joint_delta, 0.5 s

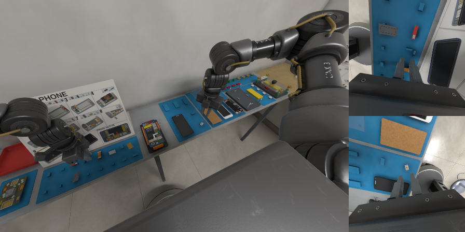R joints 115 51 -120 126 -73 7 42, 427 -341 105, 0 0 -100, -87 -49 0, 19. L joints 104 35 -120 117 -65 0 81, 462 251 37, 0 0 -100, 100 2 0, 14. Torso joints 634. Base. Camera 121 -30 564, 59 -26 -77, -40 -92 0

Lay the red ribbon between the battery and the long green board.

L505591476484497495392500
